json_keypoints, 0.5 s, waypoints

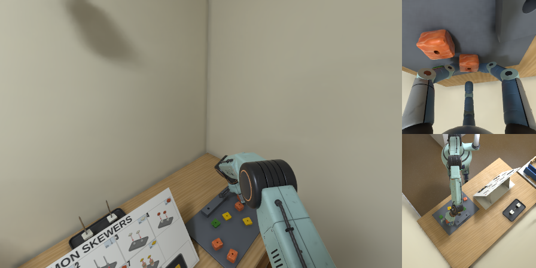R 678 -160 43, 16 -48 -86, 94 -18 28, 41, tips 0 -29 146, 25 14 146, -24 14 146. Base. Camera 58 191 738, 86 -19 -47, -21 -98 0
{"arm": {"points": [658.1, -102.4, 146.8, 648.8, -154.5, 34.9, 706.3, -165.4, 51.8], "thumb": [0.0, -28.8, 146.5], "index": [24.9, 14.4, 146.4], "middle": [-24.1, 14.0, 146.3]}, "base": [0.0, 0.0, 0.000]}

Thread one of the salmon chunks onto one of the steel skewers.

{"arm": {"points": [658.1, -102.4, 146.8, 662.1, -157.0, 38.8, 692.9, -162.9, 47.9], "thumb": [0.0, -17.1, 142.8], "index": [12.3, 6.6, 141.7], "middle": [-11.5, 7.1, 141.5]}}
